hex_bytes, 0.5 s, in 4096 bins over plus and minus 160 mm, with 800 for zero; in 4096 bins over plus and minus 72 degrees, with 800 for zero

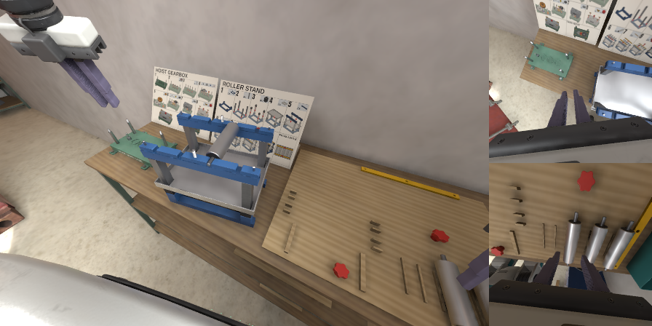R 508 429 52, -15 94 -31, 89 0 -45, 53. L -347 183 404, -7 95 29, 100 7 4, 16. Base. Head 15 45. Camera 529, 0 71 70, 100 0 0

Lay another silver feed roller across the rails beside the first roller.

84D7F98B7800800800958800800800800800800E08800800800800800
